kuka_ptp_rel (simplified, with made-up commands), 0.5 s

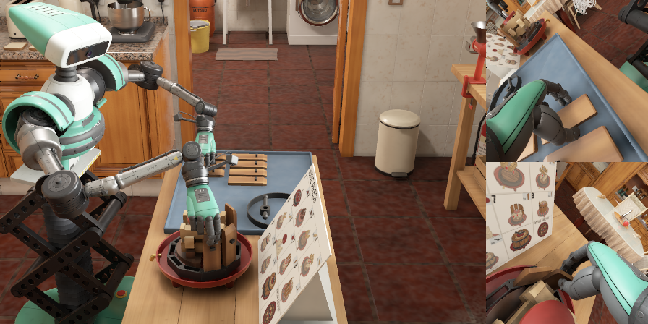R joints 74 53 -55 89 34 -102 83, 595 -402 163, 3 -5 -100, 45 -89 6, 7, tips 15 35 124, 23 56 125, 7 56 125, -10 43 55, -22 41 51. L joints 51 70 -58 113 102 -58 -54, 413 196 22, 0 -2 -100, -13 99 -2, 50, tips 15 -14 125, 24 -79 126, 6 -80 126, -10 -40 66, -21 -39 60. Torso joints 226. Base. Camera 900 -1619 1030, -16 87 -46, 98 18 0

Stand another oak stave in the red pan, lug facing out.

R: PTP_REL {A1 0.21, A2 -0.21, A3 0.04, A4 -0.35, A5 -0.08, A6 -0.02, A7 -0.24}
R: GRIP(0.0)
R: SET_thumb({thumb_x -2.0, thumb_y -18.0, thumb_z 6.9})
R: SET_index({index_x 1.5, index_y 8.6, index_z 3.8})
R: SET_middle({middle_x 1.4, middle_y 7.9, middle_z 4.4})
L: PTP_REL {A1 -0.02, A2 0.05, A3 0.01, A4 0.03, A5 0.03, A6 0.03, A7 -0.03}
L: GRIP(40.0)
L: SET_thumb({thumb_x 0.0, thumb_y -5.4, thumb_z 0.0})
L: SET_index({index_x 0.0, index_y 4.4, index_z 0.0})
L: SET_middle({middle_x 0.0, middle_y 6.0, middle_z 0.0})
